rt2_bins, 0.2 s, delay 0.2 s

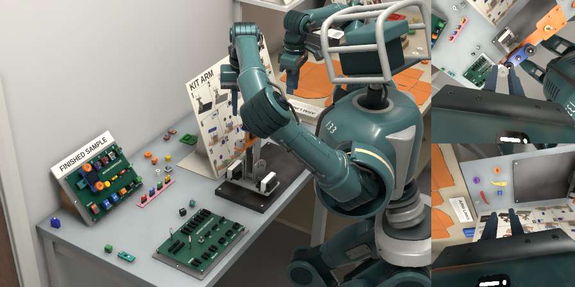R 263 -258 1001, 0 -1 -100, 23 97 -1, 25. L 352 47 1082, 1 0 -100, -96 -27 -1, 23. Base. Camera 60 1492 1935, 20 -81 -54, -97 -24 0

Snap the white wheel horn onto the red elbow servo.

0 128 128 128 128 128 128 197 125 124 126 128 129 126 227 128 128 128
